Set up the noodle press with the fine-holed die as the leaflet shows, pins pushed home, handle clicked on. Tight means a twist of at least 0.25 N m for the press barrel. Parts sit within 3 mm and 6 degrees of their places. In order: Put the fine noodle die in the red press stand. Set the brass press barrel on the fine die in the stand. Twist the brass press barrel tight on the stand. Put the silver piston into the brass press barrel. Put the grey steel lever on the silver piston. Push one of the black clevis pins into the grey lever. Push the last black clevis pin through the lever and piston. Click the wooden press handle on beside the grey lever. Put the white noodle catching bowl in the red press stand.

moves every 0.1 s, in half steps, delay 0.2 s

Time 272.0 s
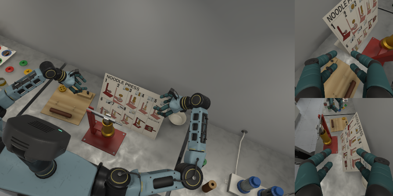C556 R548723392437571533546500589058t519463631i519537631m481538631r481463631e568710303 L441757439561575525529508405031t519524631i519476631m481476631r481524631e354732372

L459612575508458474500
L466618570508456474500
L471620563508456474500e530552480
L479612551507460477500
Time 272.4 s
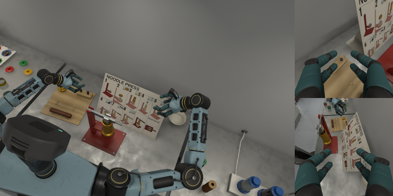C556 R548723392437571533546500589058t519463631i519537631m481538631r481463631e568710303 L434774453564565541550505414031t519524631i519476631m481476631r481524631e355740368

L484596538507466481500
L490566522506476489500
hold
hold
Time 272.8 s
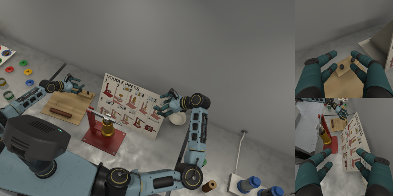C556 R548723392437571533546500589058t519463631i519537631m481538631r481463631e568710303 L431790462561556556567500426031t519524631i519476631m481476631r481524631e360747365

L500504500
hold
hold
L502504499
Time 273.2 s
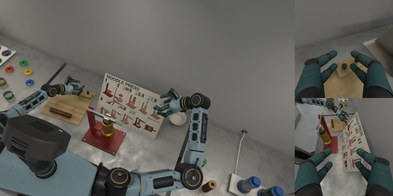C556 R548723392437571533546500589058t519463631i519537631m481538631r481463631e568710303 L431794463560555559570500429031t519524631i519476631m481476631r481524631e361748365

L505512502502500499500
L506518504
L508522503
L506522504
